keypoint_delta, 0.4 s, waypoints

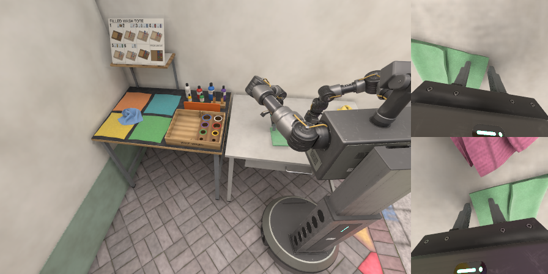R 657 1047 989, -13 99 -6, -11 -8 -99, 40. L 435 1048 1014, 11 99 -9, 12 8 99, 39. Base. Camera 1855, -4 74 67, 100 6 0

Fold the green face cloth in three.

R501512500499501501499501501 L500511499500501501500501501
